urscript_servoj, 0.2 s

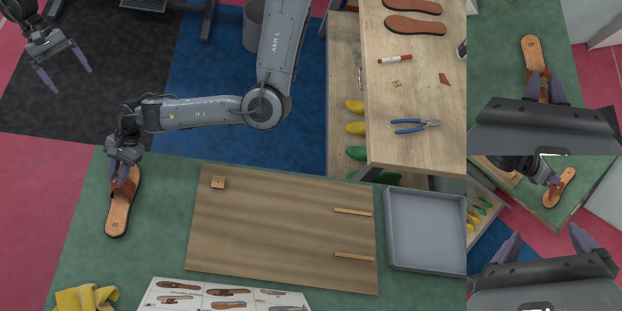R joints 61 37 -83 89 -54 8 -136, 472 -54 257, -7 62 -78, 100 4 -6, 94. L joints 30 32 -73 84 -6 -65 -81, 518 196 100, 54 23 -81, 39 -92 0, 20. Torso joints 660. Base. Camera 607 686 1119, -35 -30 -89, -76 64 8
servoj([1.0708, 0.6524, -1.4416, 1.5594, -0.9451, 0.1363, -2.3710]) # right
rq_move(0) # right
servoj([0.5284, 0.5659, -1.2674, 1.4742, -0.1082, -1.1333, -1.4135]) # left
rq_move(199) # left
set_torso([0.660])
set_base([0.000, 0.000, 0.0000])

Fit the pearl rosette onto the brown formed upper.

servoj([0.5304, 0.5602, -1.2763, 1.4640, -0.1010, -1.1286, -1.4130]) # left
rq_move(255) # left
set_base([0.000, 0.000, -0.0001])
